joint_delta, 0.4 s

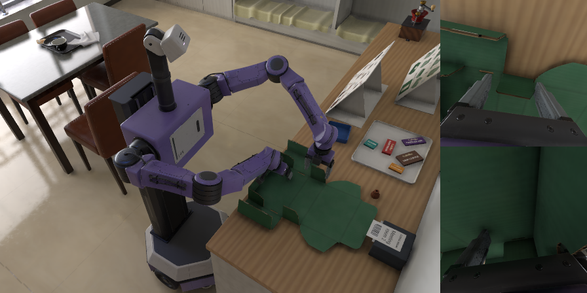R joints 93 -4 69 81 -68 -46 7, 426 212 20, 3 50 -87, -100 5 0, 92. L joints 113 40 49 84 -45 -80 -37, 572 265 60, 0 0 -100, 100 -5 0, 81. Torso joints 674. Base. Camera 796 -718 1174, -42 57 -71, 84 54 -6

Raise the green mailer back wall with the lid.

R487492495485494507494501 L551540485571502481529499 T499 B500500500
